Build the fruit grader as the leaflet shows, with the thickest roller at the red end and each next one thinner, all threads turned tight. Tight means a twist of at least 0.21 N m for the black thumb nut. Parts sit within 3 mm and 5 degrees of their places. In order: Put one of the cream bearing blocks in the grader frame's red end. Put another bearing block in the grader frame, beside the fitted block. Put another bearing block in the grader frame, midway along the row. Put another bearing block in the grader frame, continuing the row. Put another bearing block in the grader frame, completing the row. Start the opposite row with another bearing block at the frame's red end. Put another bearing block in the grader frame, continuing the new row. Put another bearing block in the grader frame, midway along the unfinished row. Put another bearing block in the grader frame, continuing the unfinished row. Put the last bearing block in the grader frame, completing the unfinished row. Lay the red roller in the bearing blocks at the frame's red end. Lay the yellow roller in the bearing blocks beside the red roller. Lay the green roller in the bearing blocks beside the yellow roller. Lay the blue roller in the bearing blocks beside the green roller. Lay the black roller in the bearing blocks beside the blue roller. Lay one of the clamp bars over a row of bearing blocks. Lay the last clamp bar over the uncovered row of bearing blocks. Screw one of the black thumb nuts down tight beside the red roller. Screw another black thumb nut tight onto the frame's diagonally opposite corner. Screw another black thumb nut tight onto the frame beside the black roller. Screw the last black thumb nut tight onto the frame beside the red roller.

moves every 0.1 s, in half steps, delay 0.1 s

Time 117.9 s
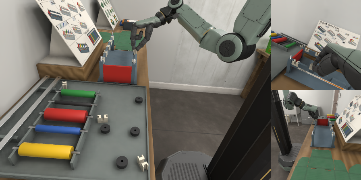C534 R504568444476592469403475502000t520549647i522566650m508554576r487552568e590544394

R501514502
R498500501
hold
R498502501
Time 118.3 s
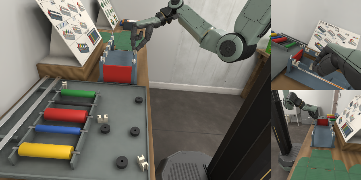C534 R504568444475592470403475502000t520549647i522565649m508554576r487552568e590544394

hold
hold
hold
R500502500
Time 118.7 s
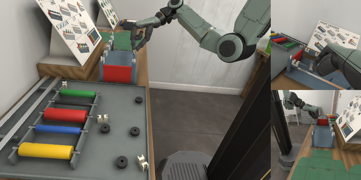C534 R504568444475592470403475502000t520550646i522565649m508554576r487552568e590544394

Rt502507498m500500499r499500499
R503502501
R503504501
R502510499
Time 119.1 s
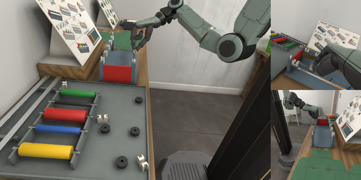C534 R504568444475592469403475502000t520550647i522565649m508554576r486552567e590544394

R502514499
R500500500500500500500
hold
hold
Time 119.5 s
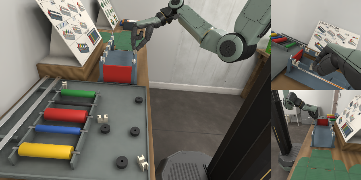C534 R504568444475592469403474502000t520550646i522566649m508554576r486552567e590544394

hold
hold
hold
hold
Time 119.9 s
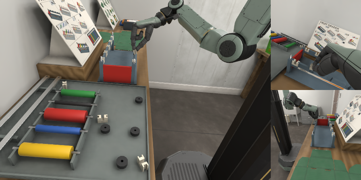C534 R504568444475592470403474502000t520550647i522566649m508554576r486552567e590544394

R500500500499500498500
R502500499
R502502499
R502506499
R502512499
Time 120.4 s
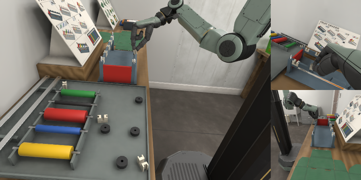C534 R504568444476592469403475502000t520550647i522566649m508554576r486552567e590544394

R502516499
R500500500
hold
hold
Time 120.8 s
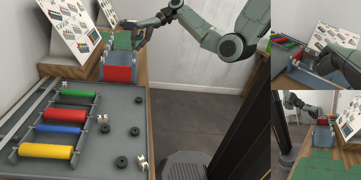C534 R504568444475592469403475502000t520550646i522566649m508554576r486552567e590544394

hold
hold
hold
R500502500
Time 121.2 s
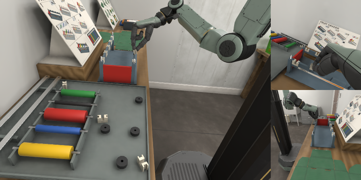C534 R504568444476592469403475502000t520550647i522566649m508554576r486552567e590544394

hold
R502504499
hold
R500506500
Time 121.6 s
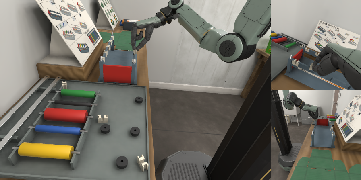C534 R504568444476592469403475502000t520550646i522566649m508554576r486552567e590544394

hold
R502504499
R502502499
R501502502
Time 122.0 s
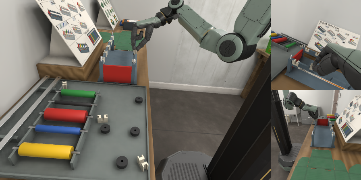C534 R504568444475592469403475502000t520550646i522566650m508554576r486552567e590544394

R502500499
R501500497
hold
R499504498
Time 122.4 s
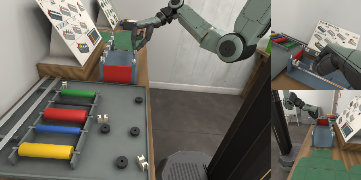C534 R505568444476592469403475502000t520550647i522566649m508554576r486552567e590544394

hold
hold
R500506500
R499504498
